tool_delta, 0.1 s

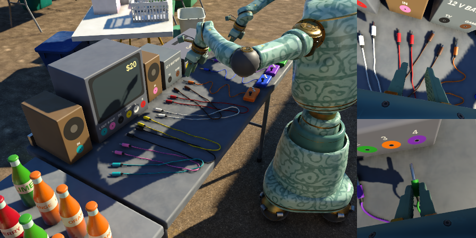R 263 758 1745, -33 92 18, 49 0 87, 11. L 22 653 1246, -31 93 22, 53 -2 85, 32. Base. Camera 804, -3 59 81, 100 4 0

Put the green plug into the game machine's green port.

R509487485499500501489 L502549518500500500500 B500500500
